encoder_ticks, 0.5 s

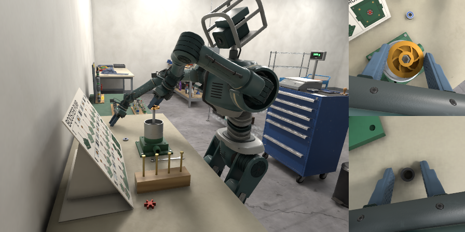R joints 78 63 -116 55 -44 25 138, 567 -553 18, 58 8 -81, 13 -99 0, 42. L joints 118 0 -106 113 72 -54 80, 365 -147 243, 42 -41 -81, -70 -72 0, 55. Torso joints 432. Base. Camera 596 924 523, -29 -91 -29, -96 29 4
2934,2767,726,2678,1552,2332,3618,42,3386,2052,843,3334,2868,1439,2962,55,432,0,0,2048

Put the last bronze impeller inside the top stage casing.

2929,2766,729,2675,1555,2332,3614,42,3334,2027,791,3334,2773,1452,3024,45,434,0,0,2048
